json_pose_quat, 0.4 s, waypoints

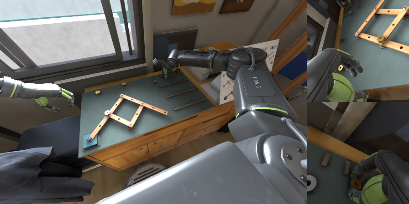R 643 -333 30, 0 0 -100, 97 -24 0, 18, tips 15 29 124, 24 61 126, 6 63 125, -10 40 61, -21 39 55. L 488 243 133, 0 0 -100, -34 94 0, 36, tips 14 -22 124, 23 -73 126, 6 -72 125, -10 -40 66, -21 -39 60. Base. Head -21 51. Camera 94 -28 499, 58 -23 -78, -36 -93 0
{"right": {"position": [0.643, -0.333, 0.030], "rotation": [0.001, -0.786, -0.618, -0.002], "gripper": 0.018, "thumb": [0.015, 0.029, 0.124], "index": [0.024, 0.061, 0.126], "middle": [0.006, 0.063, 0.125], "ring": [-0.010, 0.040, 0.061], "little": [-0.021, 0.039, 0.055]}, "left": {"position": [0.488, 0.243, 0.133], "rotation": [0.001, -0.174, 0.985, -0.002], "gripper": 0.036, "thumb": [0.014, -0.022, 0.124], "index": [0.023, -0.073, 0.126], "middle": [0.006, -0.072, 0.125], "ring": [-0.010, -0.040, 0.066], "little": [-0.021, -0.039, 0.060]}, "base": [0.000, 0.000, 0.000], "head": [-0.372, 0.890]}

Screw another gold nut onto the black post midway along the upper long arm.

{"right": {"position": [0.639, -0.328, 0.045], "rotation": [0.001, -0.765, -0.644, -0.001], "gripper": 0.003, "thumb": [0.017, 0.044, 0.120], "index": [0.022, 0.053, 0.124], "middle": [0.006, 0.055, 0.122], "ring": [-0.010, 0.041, 0.058], "little": [-0.021, 0.040, 0.053]}, "left": {"thumb": [0.015, -0.022, 0.124]}, "head": [-0.370, 0.891]}
